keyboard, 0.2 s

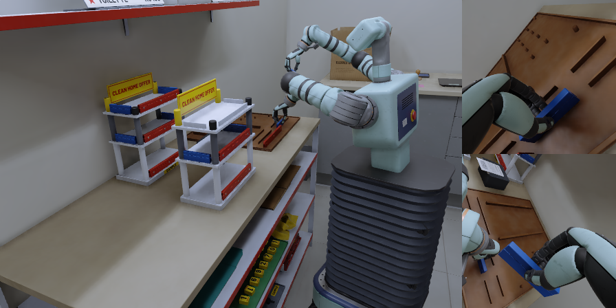R 299 346 1799, 0 100 -1, -100 0 -8, 6, tips 13 30 105, 18 48 106, 4 48 105. L 228 592 1731, 0 100 0, 90 0 -43, 7, tips 13 -28 104, 18 -47 105, 3 -48 105. Base. Camera 1507, -2 40 91, 100 5 0

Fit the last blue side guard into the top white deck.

R> x6 L> a1 r22 s2 q1 x7 thumb 1 1 0
